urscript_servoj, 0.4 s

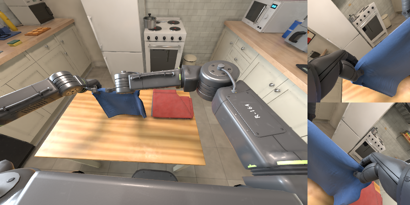R joints 91 -4 -100 87 48 -81 95, 514 150 227, 10 1 -99, 99 7 10, 2, tips 15 36 102, 18 52 105, 3 49 105, -11 46 103, -23 46 92. L joints 51 79 -57 122 48 -61 54, 501 336 227, 10 1 -99, -99 -7 -10, 3, tips 14 -35 102, 18 -51 106, 4 -49 105, -11 -45 103, -23 -45 92. Torso joints 740. Base. Head 4 52. Camera 129 8 643, 61 4 -79, 7 -100 0
servoj([1.5946, -0.0694, -1.7374, 1.5254, 0.8431, -1.4138, 1.6529]) # right
rq_move(250) # right
set_thumb([0.015, 0.036, 0.102]) # right
set_index([0.018, 0.052, 0.105]) # right
set_middle([0.003, 0.049, 0.105]) # right
set_ring([-0.011, 0.046, 0.103]) # right
set_little([-0.023, 0.046, 0.092]) # right
servoj([0.8963, 1.3788, -0.9879, 2.1275, 0.8416, -1.0621, 0.9382]) # left
rq_move(247) # left
set_thumb([0.014, -0.035, 0.102]) # left
set_index([0.018, -0.051, 0.106]) # left
set_middle([0.004, -0.049, 0.105]) # left
set_ring([-0.011, -0.045, 0.103]) # left
set_little([-0.023, -0.045, 0.092]) # left
set_torso([0.740])
set_base([0.000, 0.000, 0.0000])
set_head([0.0682, 0.9070])

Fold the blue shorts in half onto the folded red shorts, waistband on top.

servoj([1.6747, -0.0599, -1.7111, 1.4953, 0.8828, -1.4043, 1.6022]) # right
rq_move(255) # right
set_thumb([0.019, 0.071, 0.077]) # right
set_index([0.016, 0.027, 0.093]) # right
set_middle([0.004, 0.037, 0.099]) # right
set_ring([-0.010, 0.045, 0.102]) # right
servoj([0.9962, 1.3359, -0.9624, 2.0939, 0.8917, -1.1254, 0.8903]) # left
rq_move(255) # left
set_thumb([0.020, -0.071, 0.077]) # left
set_index([0.017, -0.025, 0.093]) # left
set_middle([0.004, -0.037, 0.099]) # left
set_ring([-0.010, -0.044, 0.102]) # left
set_little([-0.023, -0.046, 0.092]) # left
set_torso([0.739])
set_base([0.000, 0.000, -0.0001])
set_head([0.0660, 0.9074])
